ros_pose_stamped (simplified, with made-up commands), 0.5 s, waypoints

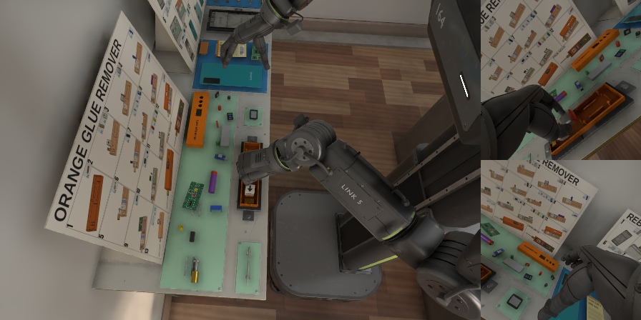R 376 -227 144, 0 21 -98, 100 0 0, 81, tips 13 -10 103, 18 89 104, 3 90 105, -11 90 102, -24 88 86. L 348 11 49, 0 0 -100, -100 0 0, 9, tips 13 -24 105, 13 -53 105, 6 -38 52, -9 -36 47, -18 -35 43. Base. Camera 369 298 687, 1 -45 -89, -100 -6 2
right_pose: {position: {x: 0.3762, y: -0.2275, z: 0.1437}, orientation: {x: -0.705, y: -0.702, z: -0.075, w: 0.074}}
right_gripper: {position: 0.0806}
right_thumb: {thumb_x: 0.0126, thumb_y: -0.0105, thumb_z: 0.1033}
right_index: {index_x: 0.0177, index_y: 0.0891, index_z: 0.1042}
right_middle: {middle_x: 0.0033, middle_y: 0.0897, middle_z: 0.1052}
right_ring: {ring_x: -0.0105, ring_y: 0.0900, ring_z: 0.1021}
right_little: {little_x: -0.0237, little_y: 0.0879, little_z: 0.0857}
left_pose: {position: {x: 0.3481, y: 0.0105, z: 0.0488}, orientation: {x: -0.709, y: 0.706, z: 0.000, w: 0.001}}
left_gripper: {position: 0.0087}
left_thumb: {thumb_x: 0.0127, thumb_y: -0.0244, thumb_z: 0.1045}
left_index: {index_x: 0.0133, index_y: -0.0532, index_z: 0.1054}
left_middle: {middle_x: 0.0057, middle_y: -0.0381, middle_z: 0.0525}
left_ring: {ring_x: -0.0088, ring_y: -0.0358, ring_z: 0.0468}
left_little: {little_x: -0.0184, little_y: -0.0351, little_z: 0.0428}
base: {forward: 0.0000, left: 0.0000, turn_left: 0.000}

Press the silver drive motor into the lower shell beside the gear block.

right_pose: {position: {x: 0.3770, y: -0.2271, z: 0.1436}, orientation: {x: -0.701, y: -0.705, z: -0.076, w: 0.075}}
right_thumb: {thumb_x: 0.0125, thumb_y: -0.0103, thumb_z: 0.1033}
right_index: {index_x: 0.0178, index_y: 0.0890, index_z: 0.1043}
right_middle: {middle_x: 0.0033, middle_y: 0.0896, middle_z: 0.1053}
right_ring: {ring_x: -0.0106, ring_y: 0.0899, ring_z: 0.1022}
right_little: {little_x: -0.0237, little_y: 0.0878, little_z: 0.0858}
left_pose: {position: {x: 0.3492, y: 0.0139, z: 0.0340}, orientation: {x: -0.709, y: 0.706, z: 0.000, w: 0.001}}
left_gripper: {position: 0.0000}
left_thumb: {thumb_x: 0.0144, thumb_y: -0.0386, thumb_z: 0.1004}
left_index: {index_x: 0.0151, index_y: -0.0397, index_z: 0.1006}
left_middle: {middle_x: 0.0057, middle_y: -0.0381, middle_z: 0.0524}
left_ring: {ring_x: -0.0090, ring_y: -0.0360, ring_z: 0.0465}
left_little: {little_x: -0.0179, little_y: -0.0342, little_z: 0.0438}
base: {forward: -0.0002, left: -0.0003, turn_left: 0.000}
